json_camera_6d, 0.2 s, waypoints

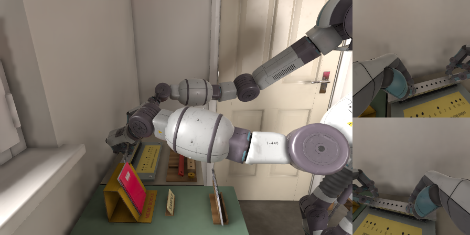R -190 75 983, -1 94 -33, -100 0 5, 0, tips 22 44 153, 24 71 154, 9 56 78. L -195 130 829, 4 63 77, 100 0 -6, 0, tips 21 -46 153, 24 -73 155, 9 -56 79. Base. Camera 485, -2 -94 -34
{"right": {"position": [-0.190, 0.075, 0.983], "rotation": [-0.049, -0.333, -0.942, -0.999, 0.004, 0.051], "gripper": 0.000, "thumb": [0.022, 0.044, 0.153], "index": [0.024, 0.071, 0.154], "middle": [0.009, 0.056, 0.078]}, "left": {"position": [-0.195, 0.130, 0.829], "rotation": [0.037, -0.775, 0.631, 0.998, 0.002, -0.057], "gripper": 0.000, "thumb": [0.021, -0.046, 0.153], "index": [0.024, -0.073, 0.155], "middle": [0.009, -0.056, 0.079]}, "base": [0.000, 0.000, 0.000]}

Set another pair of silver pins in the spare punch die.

{"right": {"position": [-0.191, 0.084, 0.987], "rotation": [-0.050, -0.329, -0.943, -0.999, 0.006, 0.051], "gripper": 0.000, "thumb": [0.024, 0.056, 0.149], "index": [0.026, 0.059, 0.150], "middle": [0.009, 0.056, 0.078]}, "left": {"position": [-0.195, 0.140, 0.832], "rotation": [0.031, -0.778, 0.627, 0.999, -0.002, -0.052], "gripper": 0.001, "thumb": [0.022, -0.060, 0.148], "index": [0.026, -0.060, 0.151], "middle": [0.009, -0.056, 0.078]}, "base": [0.000, 0.000, 0.000]}
